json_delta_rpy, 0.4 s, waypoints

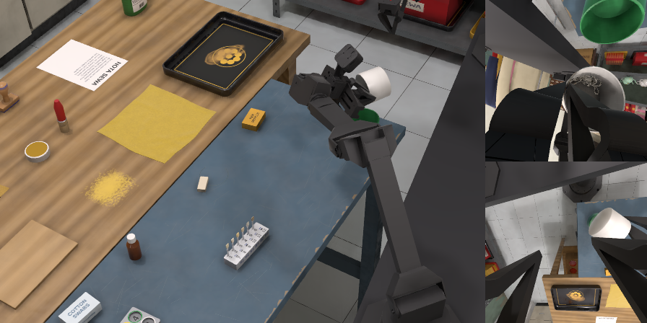R 311 -178 276, -1 -6 -100, -4 100 -6, 66. L 317 -45 153, -60 -65 -47, 73 -68 1, 4. Camera -65 1332 1377, 33 -62 -71, -91 -42 -6

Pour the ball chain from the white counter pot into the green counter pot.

{"right": {"position": {"x": -0.1, "y": -0.1, "z": -0.3}, "rotation": {"roll": 0.1, "pitch": 0.0, "yaw": 0.0}}, "left": {"position": {"x": -6.2, "y": -8.5, "z": -28.8}, "rotation": {"roll": -11.8, "pitch": 9.4, "yaw": -0.7}, "grip": 0.00}}
